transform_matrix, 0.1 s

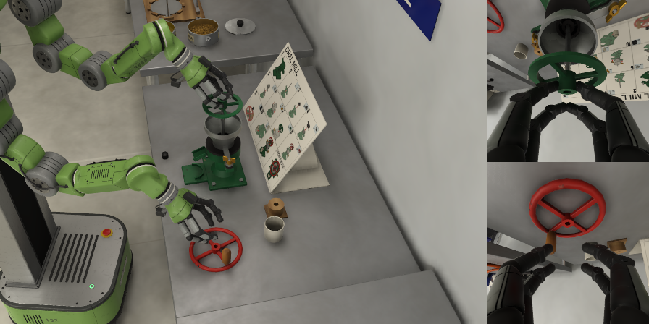R 639 -324 96, 70 -11 -71, 16 99 0, 43, tips 18 -30 146, 18 30 147, -18 29 146, -18 -29 147. L 655 -11 303, 70 -8 -71, 12 99 0, 20, tips 19 17 147, 18 -19 147, -18 -7 143, -18 4 143. Base. Camera 761 -1245 1290, -3 70 -71, 100 5 1
right matrix: -0.699 0.159 0.697 0.639 0.112 0.987 -0.114 -0.324 -0.706 -0.002 -0.708 0.096; gripper: 0.043; thumb: 0.018 -0.030 0.146; index: 0.018 0.030 0.147; middle: -0.018 0.029 0.146; ring: -0.018 -0.029 0.147
left matrix: -0.703 0.117 0.702 0.655 0.085 0.993 -0.080 -0.011 -0.707 0.004 -0.708 0.303; gripper: 0.020; thumb: 0.019 0.017 0.147; index: 0.018 -0.019 0.147; middle: -0.018 -0.007 0.143; ring: -0.018 0.004 0.143
base: 0.000 0.000 0.000

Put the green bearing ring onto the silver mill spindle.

right matrix: -0.699 0.159 0.697 0.639 0.111 0.987 -0.115 -0.324 -0.706 -0.003 -0.708 0.097; index: 0.018 0.030 0.146
left matrix: -0.706 0.117 0.699 0.654 0.088 0.993 -0.077 -0.011 -0.703 0.007 -0.711 0.292; gripper: 0.005; thumb: 0.018 -0.002 0.139; index: 0.018 0.006 0.136; middle: -0.018 0.006 0.137; ring: -0.018 -0.009 0.136
